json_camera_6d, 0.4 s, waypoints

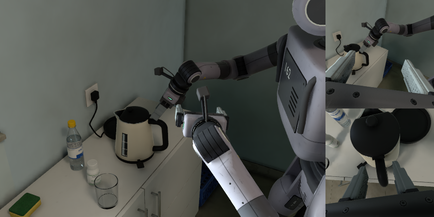R -18 13 1375, -52 65 55, 28 -48 83, 50. L 93 10 972, -3 -30 95, 100 7 5, 94. Camera 916, 1 -86 -51
{"right": {"position": [-0.018, 0.013, 1.375], "rotation": [-0.808, -0.585, -0.069, 0.278, -0.483, 0.830], "gripper": 0.050}, "left": {"position": [0.093, 0.010, 0.972], "rotation": [0.080, -0.951, -0.299, 0.996, 0.067, 0.055], "gripper": 0.094}}

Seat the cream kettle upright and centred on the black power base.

{"right": {"position": [-0.015, 0.071, 1.410], "rotation": [-0.812, -0.580, -0.064, 0.278, -0.481, 0.832], "gripper": 0.050}, "left": {"position": [0.093, 0.010, 0.973], "rotation": [0.080, -0.951, -0.299, 0.996, 0.067, 0.055], "gripper": 0.094}}
